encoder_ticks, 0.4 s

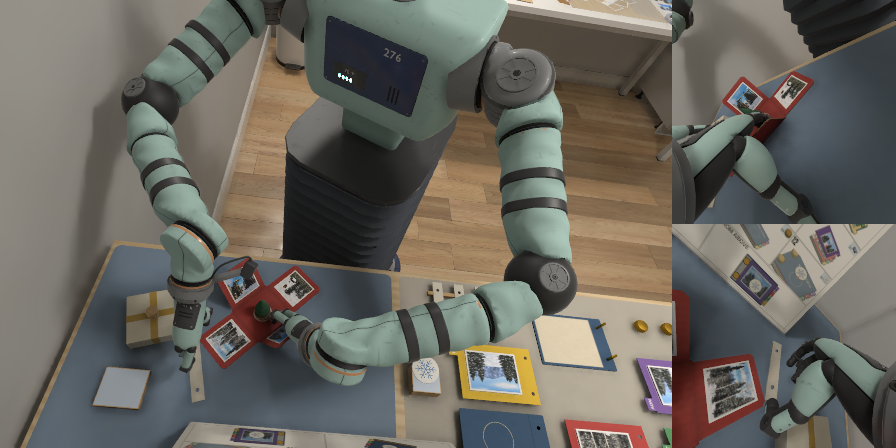R joints 68 27 -62 78 65 -78 69, 576 -21 839, -10 -4 -99, 94 31 -10, 33, tips 13 8 92, 13 71 93, 5 36 62. L joints 64 45 -68 82 123 -74 -48, 481 123 806, 3 9 -100, 29 95 10, 81, tips 13 31 89, 18 -110 90, 3 -110 91. Torso joints 245. Base. Camera 719 220 1528, -56 -20 -80, -49 86 13
2820,2358,1339,2938,2788,1163,2830,33,13,8,92,13,71,93,5,36,62,2773,2566,1273,2978,3444,1205,1499,81,13,31,89,18,-110,90,3,-110,91,245,0,0,2048

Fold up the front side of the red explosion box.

2853,2389,1332,3105,2829,992,3054,33,13,8,92,13,71,93,5,36,62,2781,2554,1275,2950,3447,1204,1502,81,13,31,88,18,-110,90,3,-110,91,245,0,0,2048
